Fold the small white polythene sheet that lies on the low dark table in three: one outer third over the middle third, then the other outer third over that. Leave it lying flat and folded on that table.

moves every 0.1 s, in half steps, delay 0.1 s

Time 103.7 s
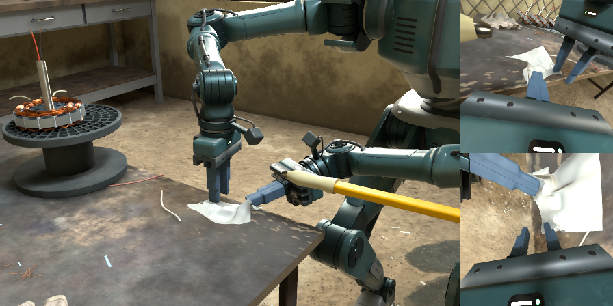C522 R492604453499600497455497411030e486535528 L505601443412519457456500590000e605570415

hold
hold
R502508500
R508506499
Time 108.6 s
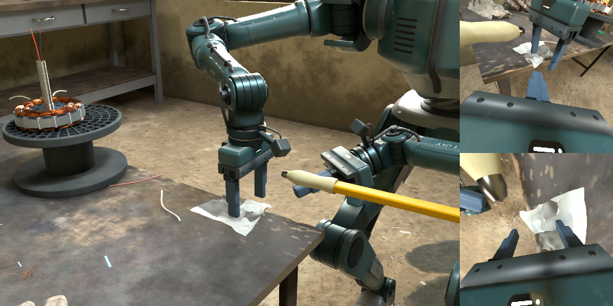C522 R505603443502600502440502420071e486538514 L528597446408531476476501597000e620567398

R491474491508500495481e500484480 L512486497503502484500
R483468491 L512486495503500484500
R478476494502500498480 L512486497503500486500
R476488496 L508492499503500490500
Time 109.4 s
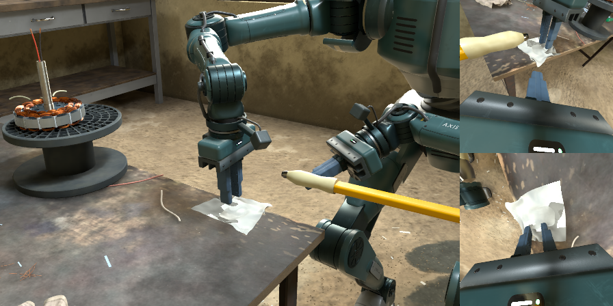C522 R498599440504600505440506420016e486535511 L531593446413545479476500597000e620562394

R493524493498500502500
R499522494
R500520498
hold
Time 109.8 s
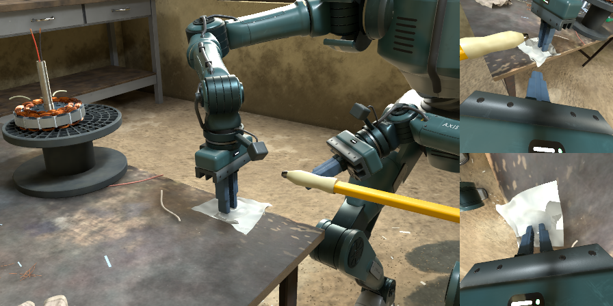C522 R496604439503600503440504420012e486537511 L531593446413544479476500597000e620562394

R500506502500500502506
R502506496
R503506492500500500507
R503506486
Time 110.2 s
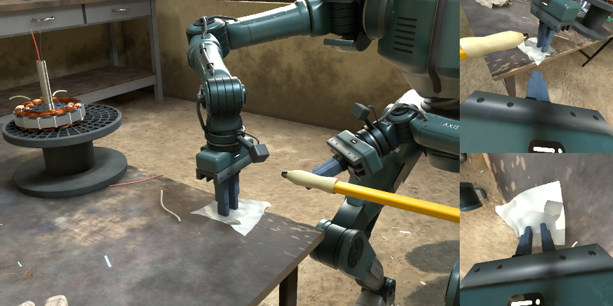C522 R497604438502600502440503420022e486537511 L531593446413544479476500597000e620562394

R501506484502500498506
R501506488
R502506494502500498507
R504506500502500500500
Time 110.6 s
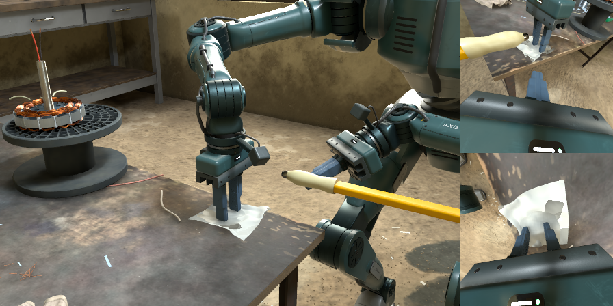C522 R497604435503600503440504420034e487538508 L531593446413544479476500597000e620562394

R506506504500500502507
R505506506
R503506508500500500500
R503506506500500500500
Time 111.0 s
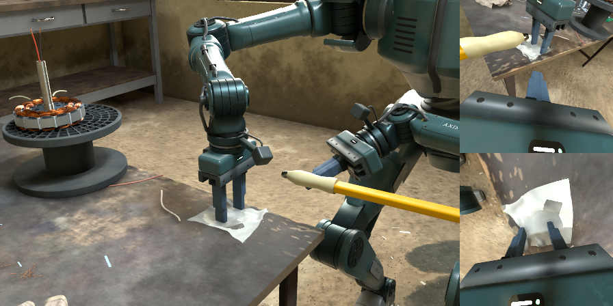C522 R497604436501600502440502420043e487538508 L531593446413544479476500597000e620562394

hold
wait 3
R502510504
R502512504
R502516504
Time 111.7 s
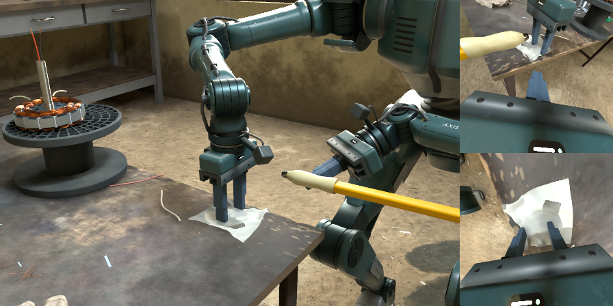C522 R498604436501600501440501420043e487538509 L531593446413544479476500597000e620562394

R502518504
hold
hold
hold
R502518504502500498500
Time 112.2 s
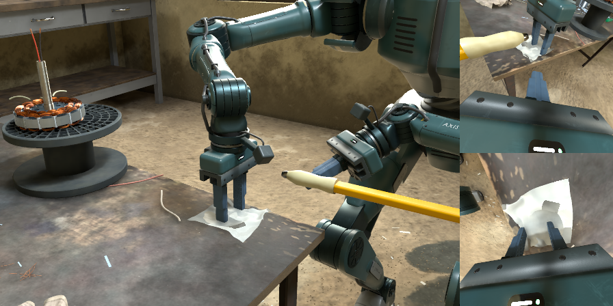C522 R498604436500600500440500420043e487538509 L531593446413544479476500597000e620562394

R502518504502500500500
hold
hold
hold
R502518502502500498504
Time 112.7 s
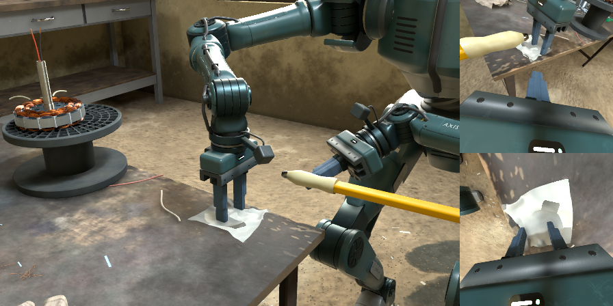C522 R498604436500600500440500420043e487538509 L531593446413544479476500597000e620562394

R500518500502500498509
R498518500502500500500
R496518500502500500505
R496518498
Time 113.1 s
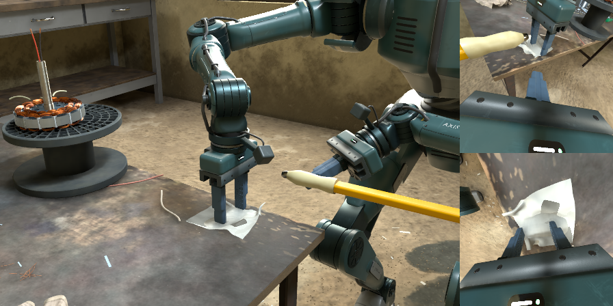C522 R497604435500600499440500420056e487538509 L531593446413544479476500597000e620562394

R496518500502500500505
R496518498
R498518500
hold
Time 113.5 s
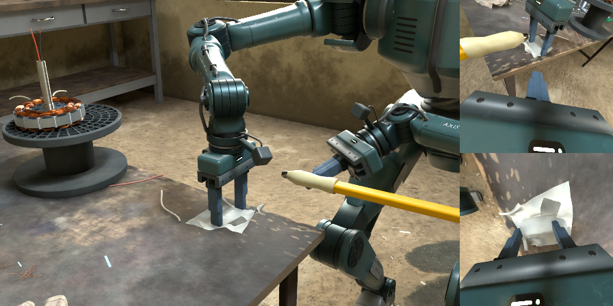C522 R497604434500600500440500420061e487538508 L531593446413544479476500597000e620562394

R498518502
hold
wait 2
R500514504502500498496
R501508506
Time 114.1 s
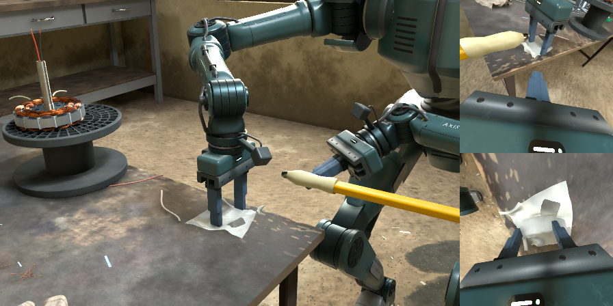C522 R497604434500600500440500420061e487538508 L531593446413544479476500597000e620562394

R501502506504500498500
R503496506504500498497
R504482504504500498500
R506470504e496480500
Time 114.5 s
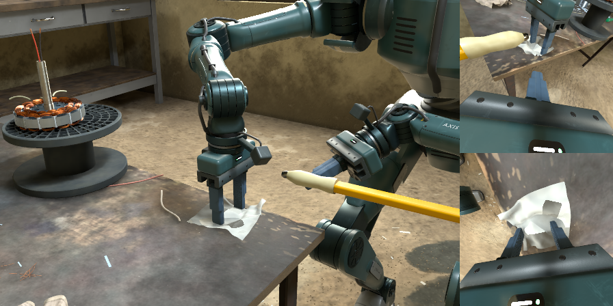C522 R497603435501600501440502420055e487538508 L531593446413544479476500597000e620562394

R515470509 Le496494498
R523476512502500498500
R527488516
R525498518
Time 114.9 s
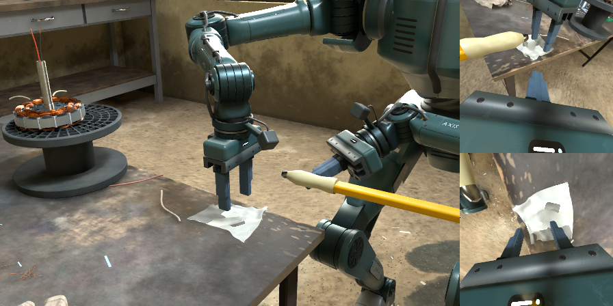C522 R500597437502600503440503420055e486535509 L531593446413544479476500597000e619561394

R515502511
hold
hold
hold
hold
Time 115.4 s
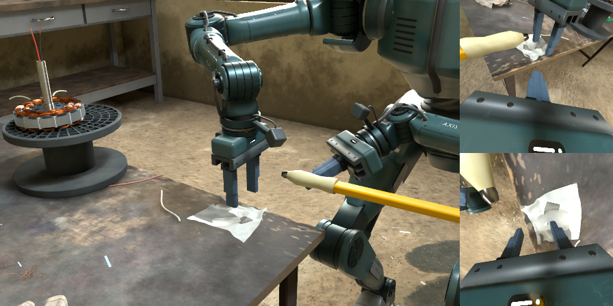C522 R503597439502600503440504420055e486535510 L531593446413544479476500597000e619561394

R507510507
R511520513
R509524513
R505524506
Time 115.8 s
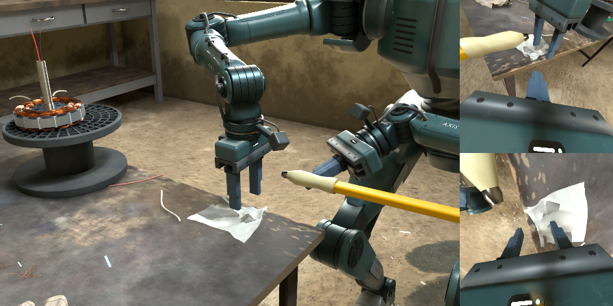C522 R505600441502600503440504420055e486535511 L531593446413544479476500597000e619561394

R504522502
R500518500
hold
R500506502
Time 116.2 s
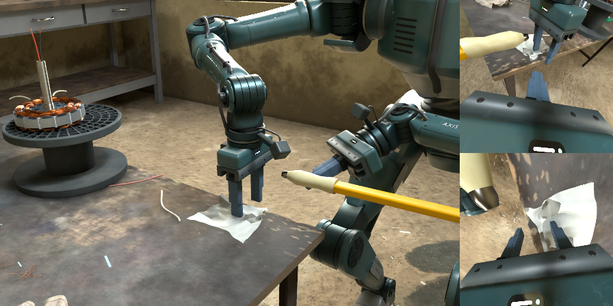C522 R505603441502600502440503420054e486537512 L531593446413544479476500597000e619561394

R501506508
R505506514
R508506525500500500500
R509506531
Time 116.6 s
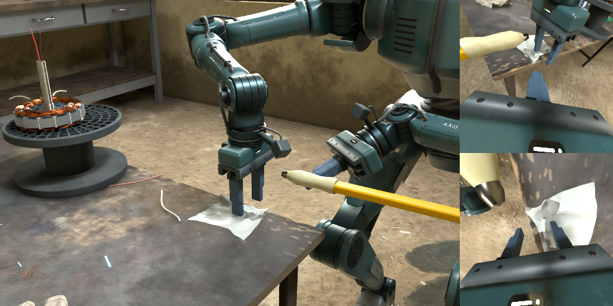C522 R506603443502600502440502420055e486537513 L531593446413544479476500597000e619561394

R511508531496500504500
R512510529489500509497
R508514523478500518500
R505518514466500525494
